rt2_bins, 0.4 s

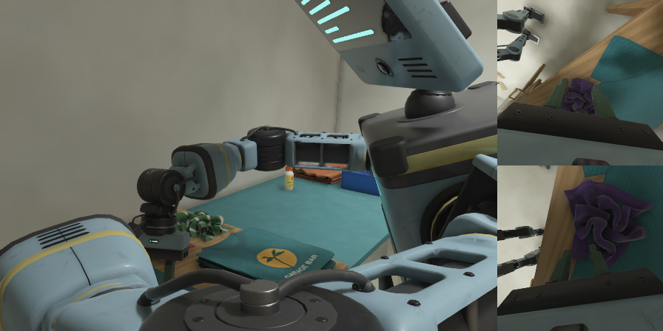R 531 36 961, -2 24 -97, 100 9 1, 35. L 491 289 984, 7 -25 -97, 97 25 1, 46. Base. Camera 215 643 1381, 21 -95 -24, -97 -22 2

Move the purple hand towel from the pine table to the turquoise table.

0 126 134 108 137 87 139 173 130 99 101 134 95 127 160 128 128 128
